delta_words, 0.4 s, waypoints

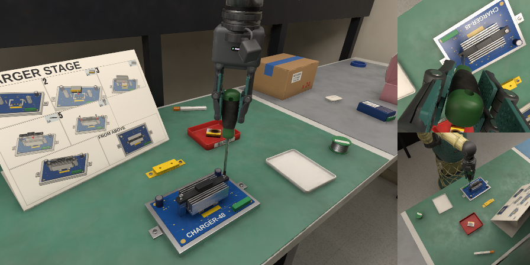R 68 204 444, -2 100 1, -98 -2 19, 31. Base. Camera 440, 1 51 86, 100 -3 0

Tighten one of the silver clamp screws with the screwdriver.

R right 3 down 5 tipnear 1 cw 53 close 9 B500500500
